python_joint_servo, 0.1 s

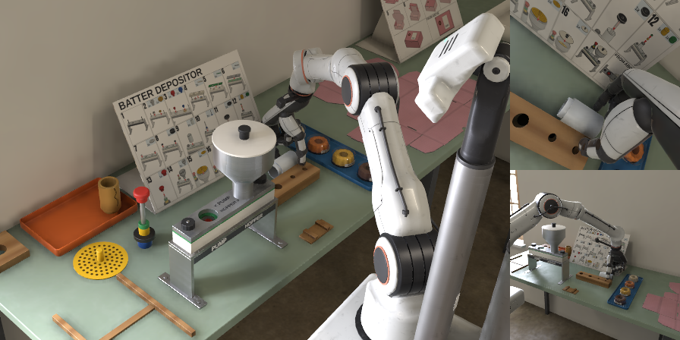R joints 39 49 69 -5 58 -55, 618 -405 38, -37 2 -93, 93 -8 -37, 40, tips 22 24 177, 22 109 178, 9 62 106, -14 57 94, -31 56 85. Torso joints 494. Base. Camera -334 1040 1276, 48 -65 -60, -79 -61 3
arm.servo_j([0.673, 0.852, 1.204, -0.088, 1.009, -0.964])
arm.gripper.move(0.040)
arm.move_thumb(0.022, 0.024, 0.177)
arm.move_index(0.022, 0.109, 0.178)
arm.move_middle(0.009, 0.062, 0.106)
arm.move_ring(-0.014, 0.057, 0.094)
arm.move_little(-0.031, 0.056, 0.085)
torso.move(0.494)
base.move(0.000, 0.000, 0.000)

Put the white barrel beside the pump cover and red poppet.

arm.servo_j([0.674, 0.850, 1.207, -0.087, 1.007, -0.965])
arm.gripper.move(0.039)
arm.move_thumb(0.022, 0.027, 0.177)
arm.move_index(0.022, 0.107, 0.178)
arm.move_ring(-0.014, 0.057, 0.093)
arm.move_little(-0.030, 0.056, 0.084)
